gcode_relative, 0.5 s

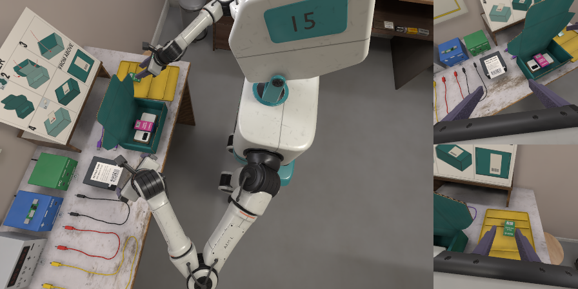R 637 -218 901, 73 2 -68, 2 -100 0, 53. L 470 273 1009, 53 -18 -83, -31 -95 0, 128. Base. Camera 155 373 1792, 5 -32 -94, -98 -20 2

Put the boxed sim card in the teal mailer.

T1 G91 G1 X37.0 Y-14.1 Z-19.8
